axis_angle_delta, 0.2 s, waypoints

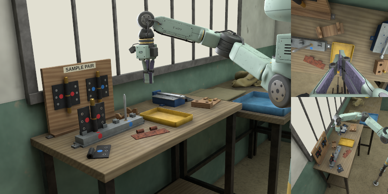R 730 232 168, 0 0 -100, 42 -91 0, 0. Base. Camera -300 841 390, 84 -49 -24, -51 -86 -4

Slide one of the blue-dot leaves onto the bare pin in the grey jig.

position: 1.9 -5.4 -0.7; rotation: 0.01 -0.01 -1.00 5.0
base: 0.0 0.0 0.0
